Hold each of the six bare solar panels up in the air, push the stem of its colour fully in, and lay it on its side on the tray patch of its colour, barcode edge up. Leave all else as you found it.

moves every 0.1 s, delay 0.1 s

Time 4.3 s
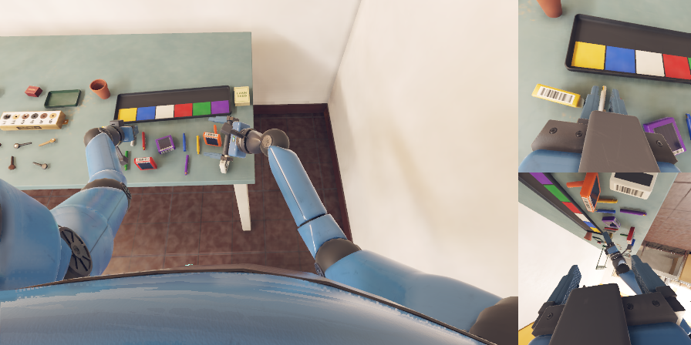C563 R462671365419544538485547413094e541643269 L380711400498572569600500504023e419631299

L500502500
hold
hold
L500500500500500500477
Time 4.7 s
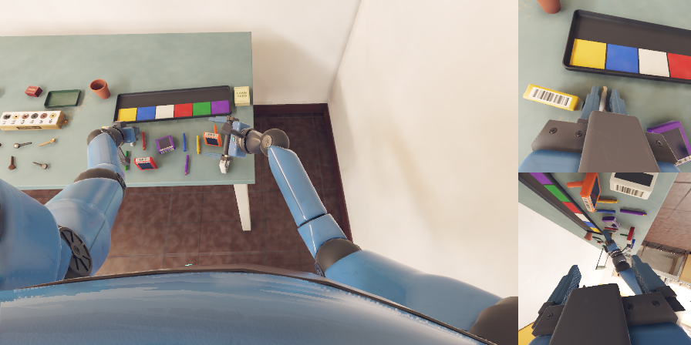C563 R462671365419544538485547413094e541643269 L380712401497572569600500504023e417628302

hold
L500500500
hold
hold
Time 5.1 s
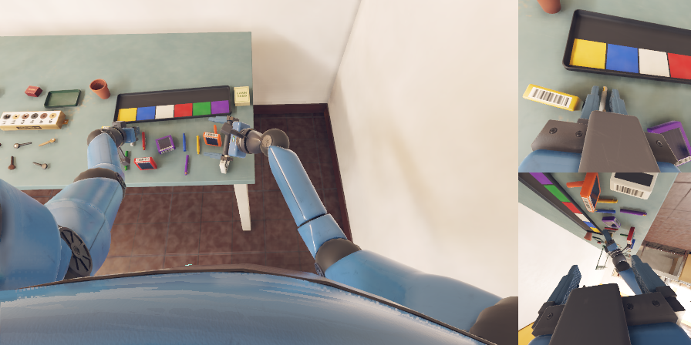C563 R462671365419544538485547413094e541643269 L380713401497572569600500504023e417628302

hold
hold
hold
R505502500 L501495500
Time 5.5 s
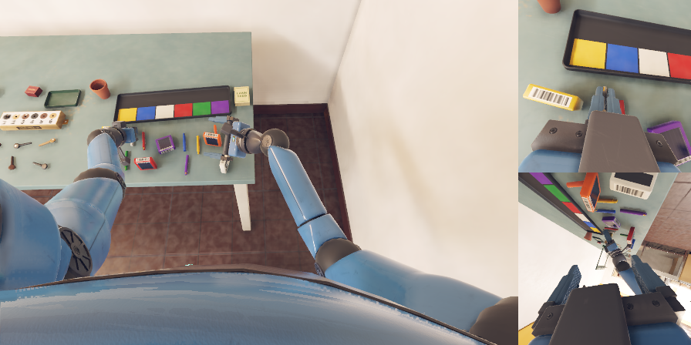C563 R462671365419544538485547413094e541643269 L380713401497572569600500504008e417628302

R510505500500501499500 L503490500
R519509500499501498500 L510486497498498497500
R526512501499501497460 L518484494496496493500
R530515501499502497460 L527487490494493489500
